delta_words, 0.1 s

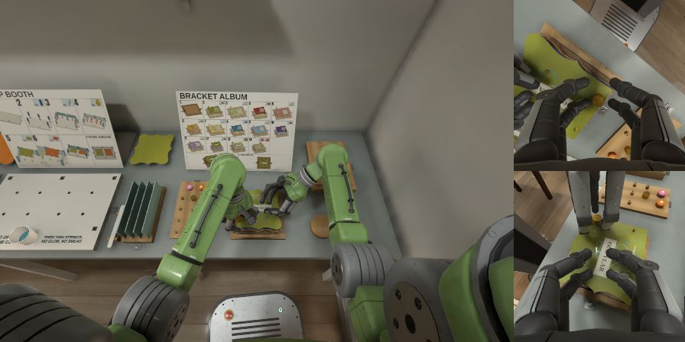R 40 708 325, -67 71 -24, -34 0 94, 20, tips 19 -18 147, 18 18 147, -18 18 146, -18 -19 147. L -51 715 273, 7 99 -12, -83 0 -56, 28, tips 18 22 147, 18 -22 147, -18 -22 146, -18 22 147. Base. Head -5 57. Camera 786, 0 84 55, 100 0 0

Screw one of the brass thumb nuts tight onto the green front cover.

R down 6 near 2 tipaway 0 open 1t500500500i500501500m500499500r500500500 L right 6 away 7 ccw 30i500500500m500500501r500500500 B500500500
